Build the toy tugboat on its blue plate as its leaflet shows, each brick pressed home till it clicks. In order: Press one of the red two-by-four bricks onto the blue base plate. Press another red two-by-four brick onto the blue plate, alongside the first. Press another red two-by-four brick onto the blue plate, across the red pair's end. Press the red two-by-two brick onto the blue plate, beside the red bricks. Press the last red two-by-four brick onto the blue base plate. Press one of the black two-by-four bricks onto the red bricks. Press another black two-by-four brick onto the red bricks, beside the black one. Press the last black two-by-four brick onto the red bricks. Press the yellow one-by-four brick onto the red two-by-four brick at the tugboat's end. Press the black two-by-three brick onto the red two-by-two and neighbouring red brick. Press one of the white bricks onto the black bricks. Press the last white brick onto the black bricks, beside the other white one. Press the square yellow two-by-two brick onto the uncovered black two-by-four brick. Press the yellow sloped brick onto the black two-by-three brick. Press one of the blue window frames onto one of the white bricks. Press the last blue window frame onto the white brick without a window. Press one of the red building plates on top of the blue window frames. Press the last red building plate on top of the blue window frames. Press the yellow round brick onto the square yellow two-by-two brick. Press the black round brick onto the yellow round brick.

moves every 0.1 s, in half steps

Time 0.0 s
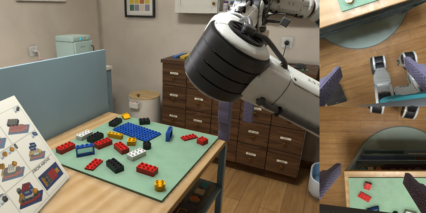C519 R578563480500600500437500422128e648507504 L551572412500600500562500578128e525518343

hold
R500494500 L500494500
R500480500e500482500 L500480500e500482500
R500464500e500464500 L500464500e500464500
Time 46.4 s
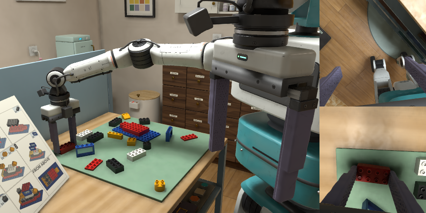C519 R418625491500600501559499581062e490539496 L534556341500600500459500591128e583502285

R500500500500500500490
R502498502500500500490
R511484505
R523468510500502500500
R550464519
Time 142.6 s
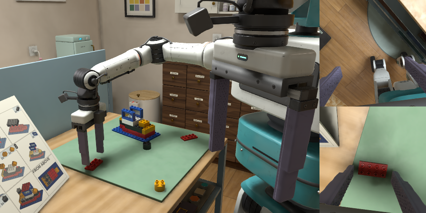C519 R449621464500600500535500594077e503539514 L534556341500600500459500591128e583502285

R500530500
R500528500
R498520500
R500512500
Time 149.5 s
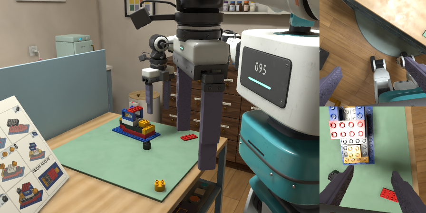C519 R506602524500600501577500564077e578537546 L518556359500600500484500599128e551502293

R594546477497514499500e587502488
R593548479499514498500e587498482
R586548480499514498500e581496482
R576548481499516498500e571496477 Le499502498
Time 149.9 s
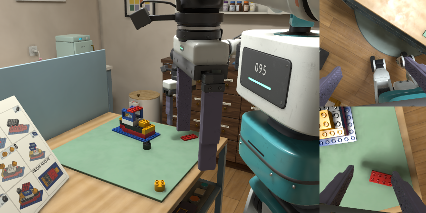C519 R526612519500600500583500555077e597537542 L518556359500600500484500599128e551503293

R557540487499516498500
R535530491500514500500
R518518495500508500500
R506506498
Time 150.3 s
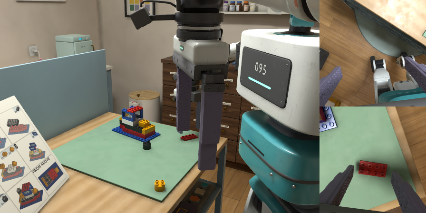C519 R535619517500600500588500547077e605536539 L518556359500600500484500599128e551503293

hold
hold
R500512500
R500524500
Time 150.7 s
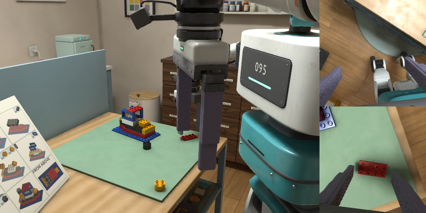C519 R535621517500600500588500547077e605536539 L518556359500600500484500599128e551503293

R498530501
R498530501500502500500
R500522500
R500512500
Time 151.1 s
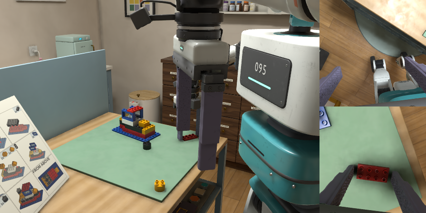C519 R535626517500600500589500546077e603536540 L518556359500600500484500599128e551503293

hold
R500502500
R500500500500500500460
R500500500500500500460
R500500500500500500460
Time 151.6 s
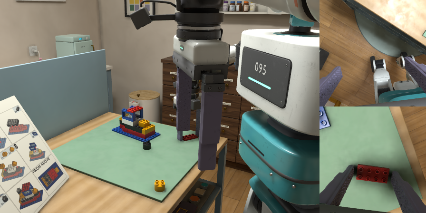C519 R535627517500600500589500546077e602536540 L518556359500600500484500599128e551503293

hold
R500500500500500500460
R500500500500500500490
R500496500500498500490
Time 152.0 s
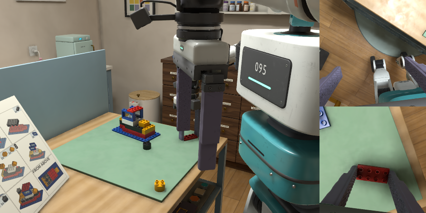C519 R535627517500600500589500546063e602536540 L518556359500600500484500599128e551503293

R494478502500494500490e504506499
R482456505500490500500e501508502
R459440511500488500500e478506509 Le502500499
R439432519500486500500e451506517
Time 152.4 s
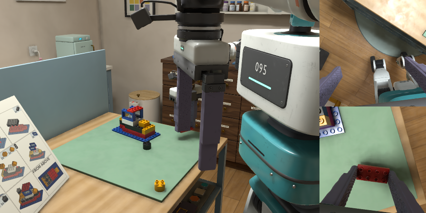C519 R529616519500600500585500553063e601537541 L518556359500600500484500599128e551503293

R423434523500486500500e433504521
R417440523500486500500e420502520
R413448525500488500500e417502517
R410450528500488500500
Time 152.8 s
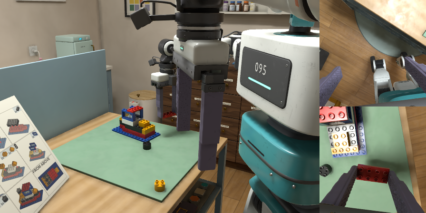C519 R511604524500600499579500561063e585538545 L518556359500600500484500599128e551502293

R408454529501488502500
R406460528501488502500
R404466528503488501500
R404472530503486501500
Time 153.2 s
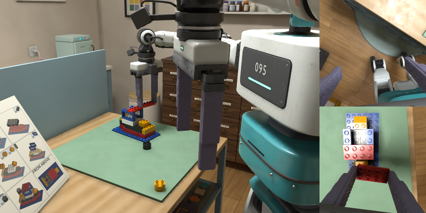C519 R490595530501600499573500568063e565537545 L518556359500600500484500599128e551502293

R408482529501484502500
R416496526501484502500
R439514519503486501500
R466526513503488501500
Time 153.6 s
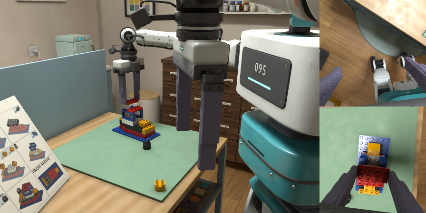C519 R474595535501600499565500576063e549536542 L517556359500600500484500599128e551502293

R486520508503492501500
R497508503
R500502500501500502500
hold
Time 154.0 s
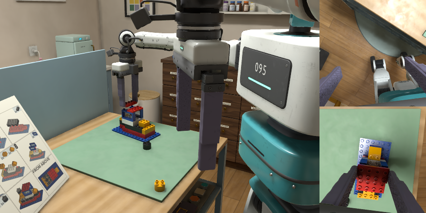C519 R473597535500600500563500578063e548536541 L518556359500600500484500599128e551503293

hold
R503510501
R503520501
R502518499
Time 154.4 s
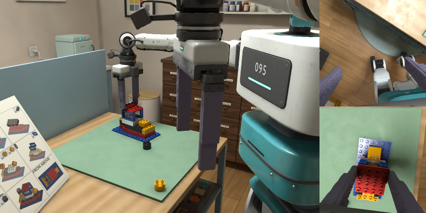C519 R474600535500600500563500578063e548537542 L518556359500600500484500599128e551503293

hold
R502504499
R500508500
R500510500
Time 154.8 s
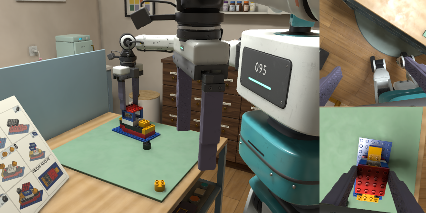C519 R474600535500600500563500578063e548537542 L518556359500600500484500599128e551503293

R500514500
R501520502
R501522502
hold
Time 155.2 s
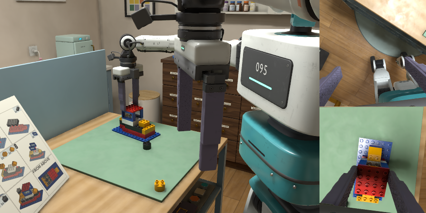C519 R474601535500600500563500578063e548537542 L518556359500600500484500599128e551502293

hold
hold
R501510502
R501504502499500498511
R500502500
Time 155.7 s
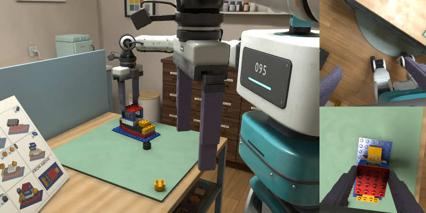C519 R474601535500600499563500578063e548537542 L518556359500600500484500599128e551503293

hold
R500500500
R500496500
R500478496501494502500
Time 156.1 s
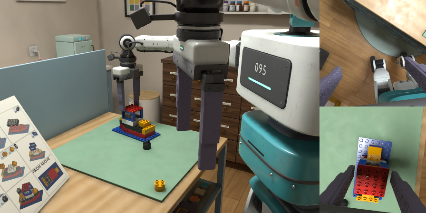C519 R474601535500600500563500578074e548537542 L518556359500600500484500599128e551503293

R504464483501488502500
R516470451500480500500
R524486418499476498471
R530500399499476498500
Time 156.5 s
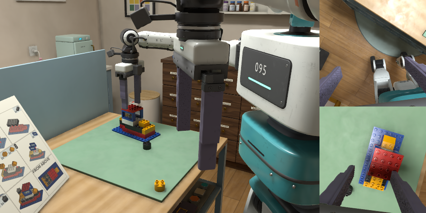C519 R477596522500600500550500586074e549536542 L518556359500600500484500599128e551502293

R530508394500480500500
R531512396500482500500e490496497
R531514396497484499500e483494494 Le500496500
R531518396497486499500e473498491
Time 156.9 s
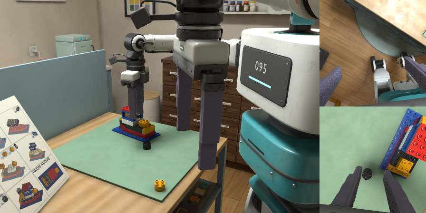C519 R484598499500600500538500592045e547536541 L518556359500600500484500599128e551502293

R531518396499486498500e465502486
R531520396499486498500e457502482
R531520396498486501500e449502479
R531522396498486501500e444504472
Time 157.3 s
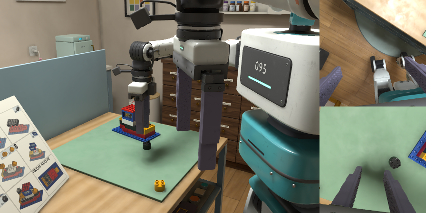C519 R491603477500600501528500596045e538536537 L518556359500600500484500599128e551502293

R530522399497486499500e437504464
R530524399497486499500e433504455
R530524399500486500500
R530526399500484500500
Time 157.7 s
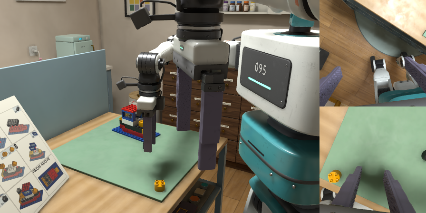C519 R498608454500600501517499598045e523537527 L518556359500600500484500599128e551502293

R530528399497482499500
R528530406497480499500
R527530415498480501500
R520528435498480501500
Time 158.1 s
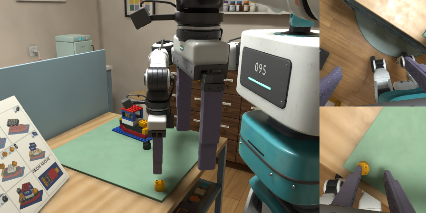C519 R504614435500600500503500600045e509542511 L518556359500600500484500599128e551502293

R511522457498480501500
R505514479498486501500
hold
hold
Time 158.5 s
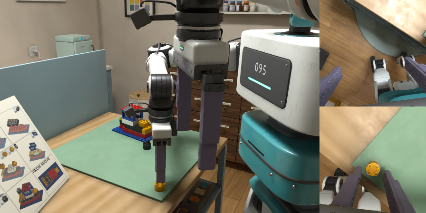C519 R505617431500600500495500600045e506544506 L518556359500600500484500599128e551502293

hold
R500514500500504500500e499500498
R498528501502506499500
R498534501
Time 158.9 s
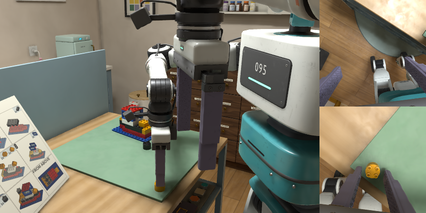C519 R504621431500600500497500600045e506544505 L518556359500600500484500599128e551502293

R500534500500502500500
R500526500
R500514500
hold
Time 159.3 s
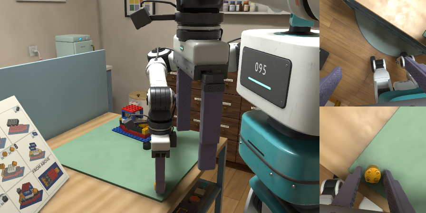C519 R505625431500600500498500600045e506547505 L518556359500600500484500599128e551502293

hold
hold
R498500501500500500460
R498500501500500500460
R500500500500500500460
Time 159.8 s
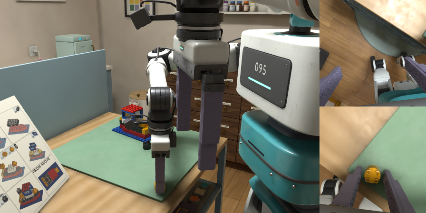C519 R504625431500600500498500600045e506547505 L518556359500600500484500599128e551502293

hold
R500500500500500500460
R500500500500500500490
R498492507500506500490
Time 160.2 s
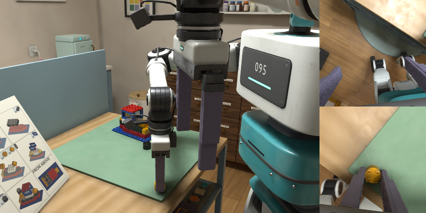C519 R504625431500600500498500600030e506547505 L518556359500600500484500599128e551502293

R497476520500514500490
R493466543500520500500
R488462569500522500500
R486462587499522498500
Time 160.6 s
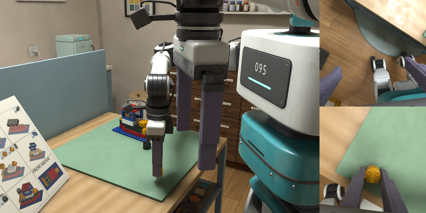C519 R502618442500600500513500599030e512544514 L518556359500600500484500599128e551502293

R485462596499520498500
R484466598502516499500
R483468596502514499500
R484468598502516499500
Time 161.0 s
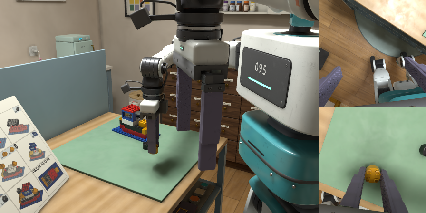C519 R499610464500600499526501597030e528539531 L518556359500600500484500599128e551502293

R484468598502516499500
R484470598502514499500
R484472598503514501500
R482472599501514502500
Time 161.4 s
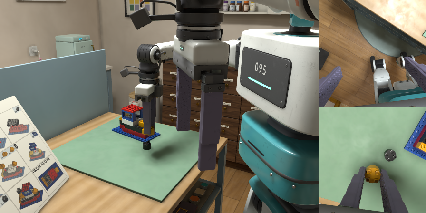C519 R496604485500600500536500593030e544537540 L518556359500600500484500599128e551502293

R482472599500516500500
R484472598502516499500
R484474598502516499500
R483478596502518499500
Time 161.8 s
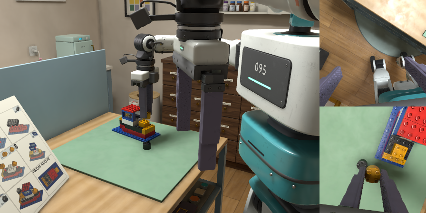C519 R492598507500600499548500588030e556536544 L518556359500600500484500599128e551502293

R484480592502520499500
R487488578503522501500
R492496557503522501500
R493500533503518501500
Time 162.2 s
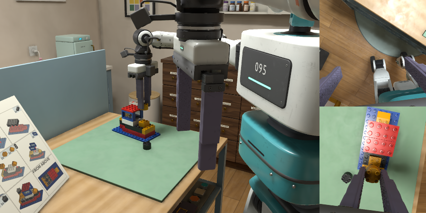C519 R490596522500600500561500579030e560536545 L518556359500600500484500599128e551502293

R497500514500510500500
R499500503500502500500
hold
hold
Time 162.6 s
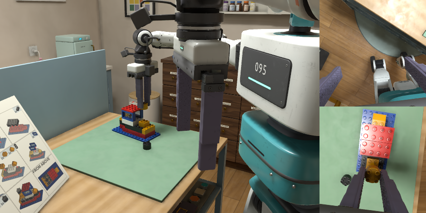C519 R489595523500600500563500578030e561536545 L518556359500600500484500599128e551502293

hold
R500516500
R500532500
R502542499
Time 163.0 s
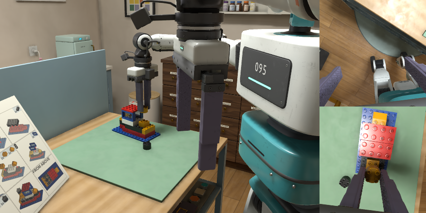C519 R489600523500600500563500578030e561536545 L518556359500600500484500599128e551502293

R500546500
R500540500
R500530500
R499520498
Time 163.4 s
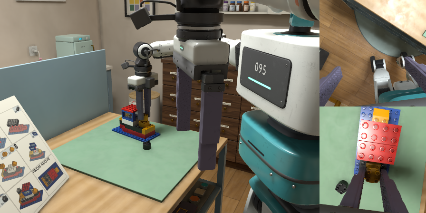C519 R489608523500600500563500578030e561536545 L518556359500600500484500599128e551502293

R500514500
R500512500
R500514500
R500520500
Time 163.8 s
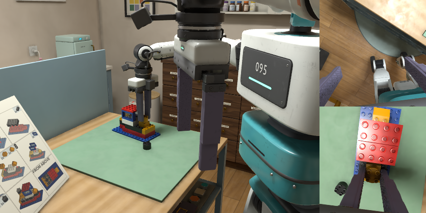C519 R489609522500600500563500578030e561536545 L518556359500600500484500599128e551502293

R500520500
hold
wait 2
R500510500
R500504500499500498512
